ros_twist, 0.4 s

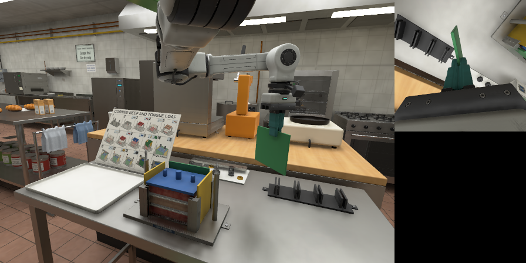R 752 -6 261, 1 -1 -100, -83 56 -1, 4. Base. Camera 86 -158 400, 81 55 -22, 57 -82 3

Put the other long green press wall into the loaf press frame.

twist: {linear: {x: -0.142, y: 0.195, z: 0.035}, angular: {x: 0.01, y: 0.01, z: 0.70}}
gripper: {position: 0.000}
cmd_vel: {linear: {x: 0.000, y: 0.000}, angular: {z: 0.000}}
